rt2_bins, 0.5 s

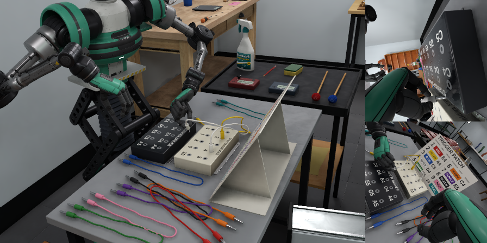R 369 -298 1043, -1 0 -100, 74 67 0, 18, tips 15 30 124, 21 63 125, 4 63 125, -12 64 122, -27 66 109. L 403 -17 878, 70 -42 -57, 51 86 -1, 2, tips 12 -34 125, 17 -56 125, 6 -45 62, -10 -43 56, -22 -42 51. Base. Camera 1230 -990 1550, -58 67 -46, 78 63 -7

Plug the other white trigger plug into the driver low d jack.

0 128 128 128 128 128 128 207 128 128 128 128 128 128 128 128 128 128 128 128 128 128 128 120 129 156 128 128 128 255 129 128 127 128 128 128 128 128 128 128 128 128 128 128 128 128 128 128
